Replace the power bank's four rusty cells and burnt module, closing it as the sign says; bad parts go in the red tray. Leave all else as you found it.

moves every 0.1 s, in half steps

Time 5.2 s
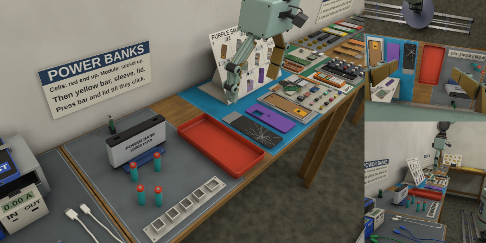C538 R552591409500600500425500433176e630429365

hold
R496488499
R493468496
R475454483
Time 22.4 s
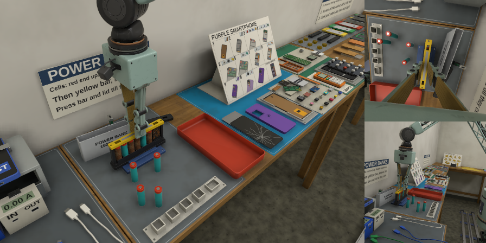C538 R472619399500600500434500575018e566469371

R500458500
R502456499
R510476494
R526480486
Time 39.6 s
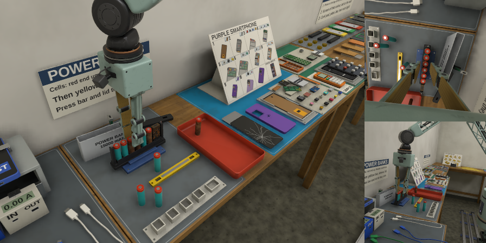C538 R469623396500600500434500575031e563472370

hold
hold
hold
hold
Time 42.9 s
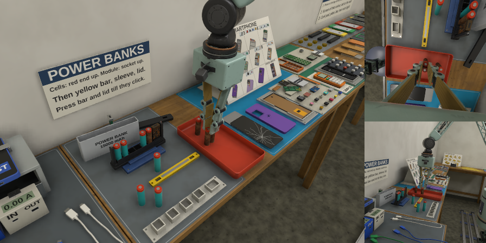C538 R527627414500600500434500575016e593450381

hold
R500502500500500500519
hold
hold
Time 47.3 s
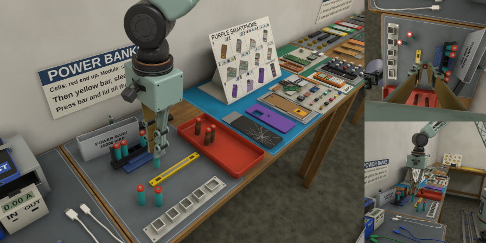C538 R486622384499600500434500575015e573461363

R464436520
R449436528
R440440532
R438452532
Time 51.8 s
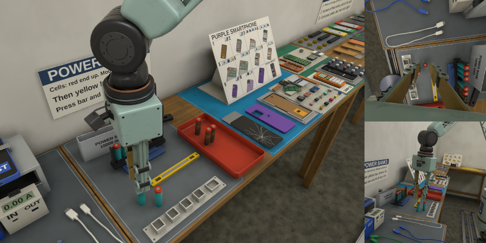C538 R478622355499600501456499590035e570462347

hold
R500500500498500500500
hold
hold
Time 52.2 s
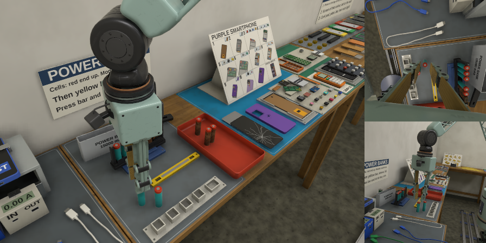C538 R478621355500600500456500590035e569462347

R500516500
R502532499
R500534498
R500522500
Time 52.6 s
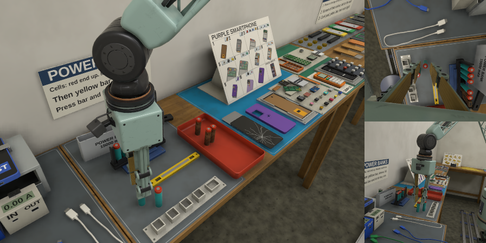C538 R478627355500600500456500590035e567464347

R500510500
R500504500
hold
R500500500500500500465
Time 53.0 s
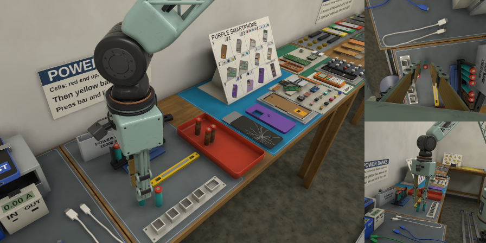C538 R478628355500600500456500590035e566465347

hold
hold
hold
hold
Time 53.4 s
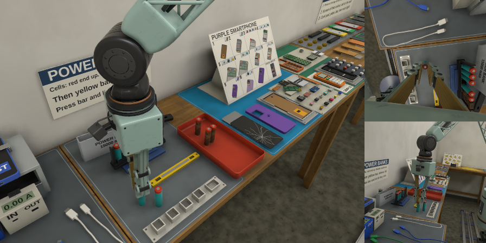C538 R478628355500600500456500590017e566465347

hold
hold
hold
hold
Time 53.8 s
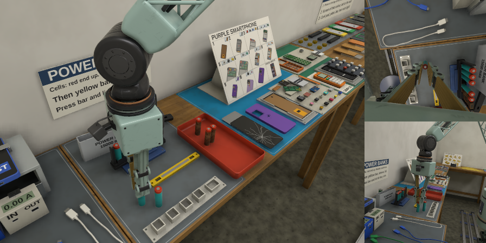C538 R478628355500600500456500590016e566465347

hold
R498480508
R495460519
R493444544500494500500
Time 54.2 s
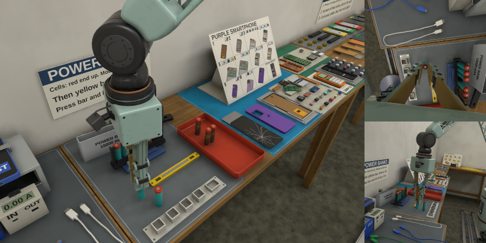C538 R478622358499600500455500589016e568463348

R489444567500488500500
R486446585499484498500
R483450591500482498500
R482454594502482500500
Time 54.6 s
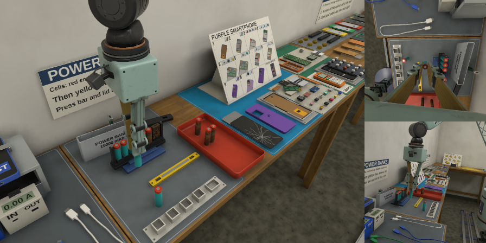C538 R474610376500600499444501583016e571461357

R484456595502482500500
R485464591502482500500
R485474581502484500500
R489490557
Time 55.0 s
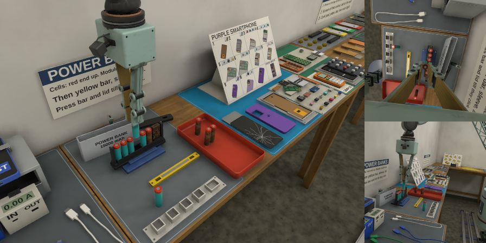C538 R471603395500600498434502575016e572463367

R493504533504498501500
R498508514
hold
hold
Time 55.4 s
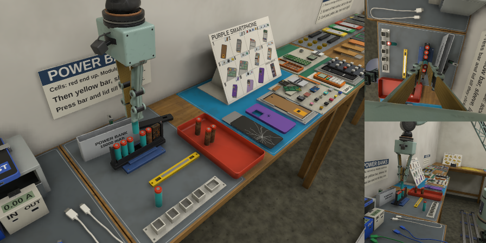C538 R471604398500600500434500575016e571464369

hold
R498520500
R500542500
R500560500
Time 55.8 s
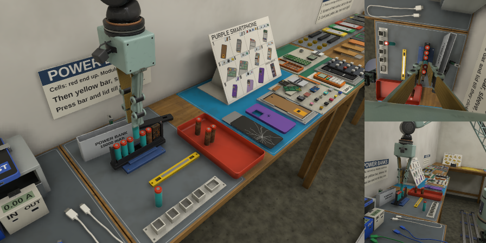C538 R471610398500600500434501575016e569466370

R500562498
R498554500
R500542500
R502528500
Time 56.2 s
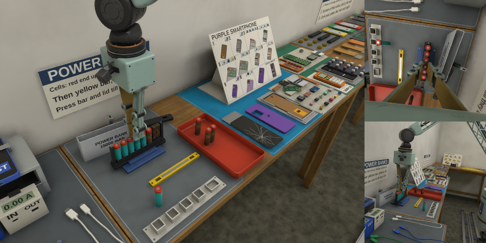C538 R471621398500600500434500575016e565471371

R500520500
R500512500
hold
R500504500
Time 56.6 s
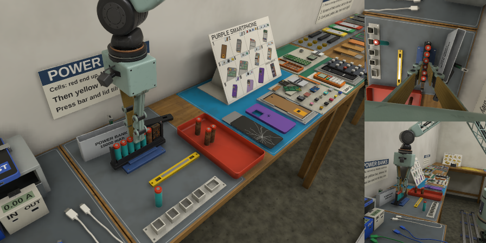C538 R471623398500600500434500575016e564471371

hold
R500504500500500500519
hold
hold
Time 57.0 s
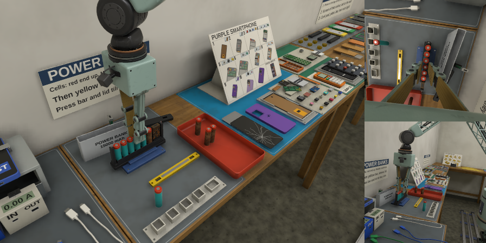C538 R471624398500600500434500575029e564472371

hold
hold
hold
R502500500
R512500509
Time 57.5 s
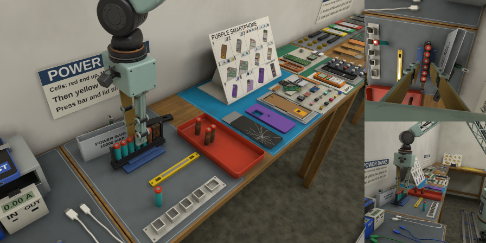C538 R471624398500600500434500575035e564472371

R524498521
R532496529
R532496529
R525498523
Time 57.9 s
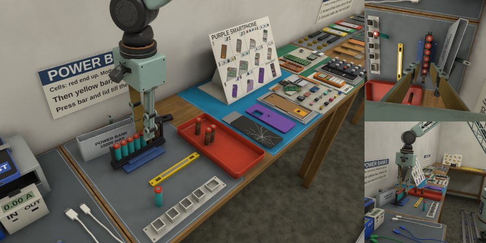C538 R477623403499600500434500575035e568469374

R517500515
hold
hold
R500500500500500498465
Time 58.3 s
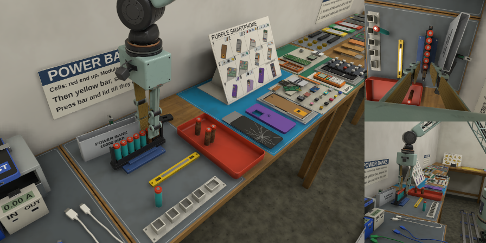C538 R479623405499600499434500575035e569468375

hold
hold
hold
hold
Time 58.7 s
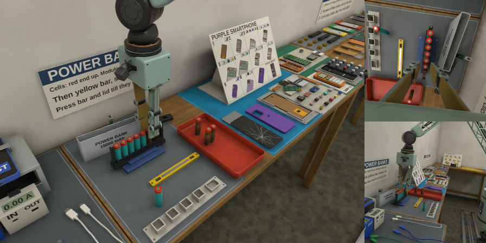C538 R479623405500600500434500575035e569468375

hold
hold
hold
hold
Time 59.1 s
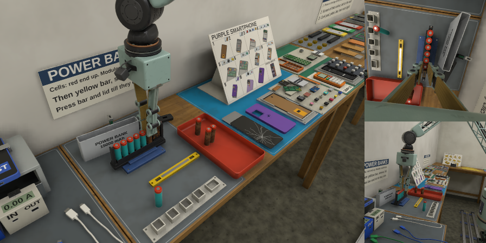C538 R479623405500600500434500575016e569468375

hold
hold
hold
R500486500
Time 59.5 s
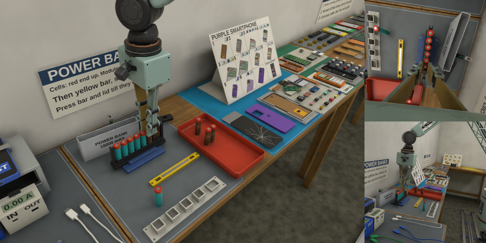C538 R479623405500600500434500575016e569468375

R500470500
R500442500
R500424500
R500416500
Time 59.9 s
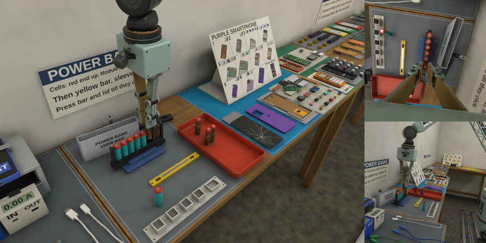C538 R479613405500600500434500575016e573464374

R503430503
R523450514
R547468527
R570488541
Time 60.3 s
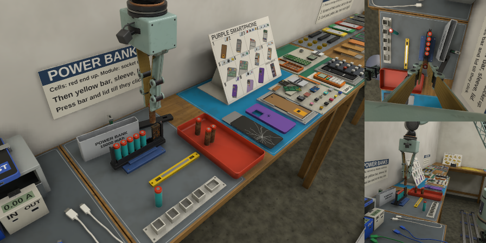C538 R484601408500600500434500575016e581457373

R587502547
R594512553
R594514553
R592516553
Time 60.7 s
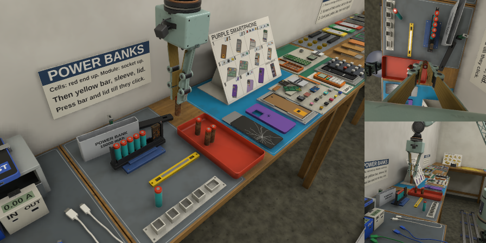C538 R504602420498600499434500575016e593450379

R590520550
R585528547
R574540542
R547552527
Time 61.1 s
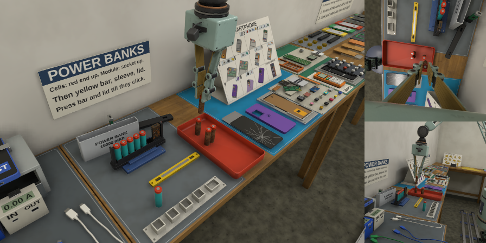C538 R522609430499600499434500575016e600447385

R520562511
R503568503
R500568500
R498550500
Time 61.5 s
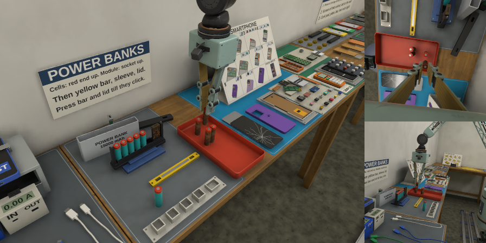C538 R525623432501600499434501575016e594453390

R500530500
R502512500
R500504500
hold
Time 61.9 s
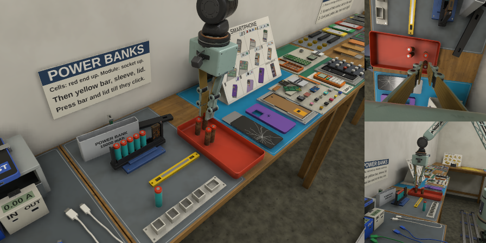C538 R525627432500600500434500575016e592455391

hold
R500502500500500500519
hold
hold
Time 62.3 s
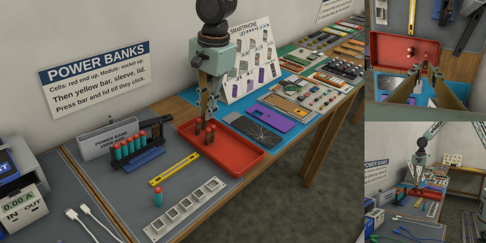C538 R525627432500600500434501575019e592455391

hold
hold
hold
R500498500
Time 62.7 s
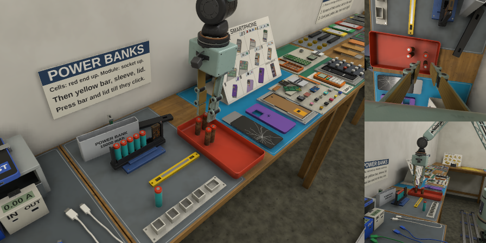C538 R525627432500600499434500575035e592455391

R497482497
R491458496
R471442484
R443436471
